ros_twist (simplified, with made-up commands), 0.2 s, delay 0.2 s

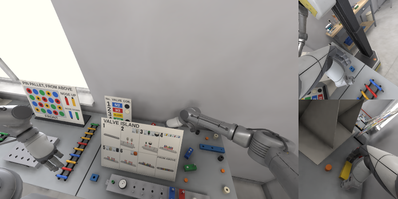R 607 -41 19, 0 0 -100, -12 99 0, 73, tips 11 6 134, 26 96 136, 7 96 136, -11 44 71. L 257 464 202, 0 0 -100, 36 93 0, 45, tips 14 -20 134, 26 -81 136, 6 -81 135, -11 -44 71. Base. Head 11 43. Camera 137 18 769, 72 13 -69, 18 -98 0

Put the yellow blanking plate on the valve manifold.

right_twist: {linear: {x: 0.000, y: 0.000, z: 0.000}, angular: {x: 0.00, y: 0.00, z: 0.00}}
right_gripper: {position: 0.066}
right_thumb: {thumb_x: 0.004, thumb_y: 0.026, thumb_z: 0.000}
right_index: {index_x: 0.001, index_y: -0.014, index_z: 0.000}
right_middle: {middle_x: 0.000, middle_y: -0.026, middle_z: 0.000}
right_ring: {ring_x: 0.000, ring_y: 0.000, ring_z: 0.000}
left_twist: {linear: {x: 0.000, y: 0.000, z: 0.000}, angular: {x: 0.00, y: 0.00, z: 0.00}}
left_gripper: {position: 0.045}
left_thumb: {thumb_x: 0.000, thumb_y: 0.000, thumb_z: 0.000}
left_index: {index_x: 0.000, index_y: 0.000, index_z: 0.000}
left_middle: {middle_x: 0.000, middle_y: 0.000, middle_z: 0.000}
left_ring: {ring_x: 0.000, ring_y: 0.000, ring_z: 0.000}
cmd_vel: {linear: {x: 0.000, y: 0.000}, angular: {z: 0.00}}
head: {pan: 0.00, tilt: 0.00}
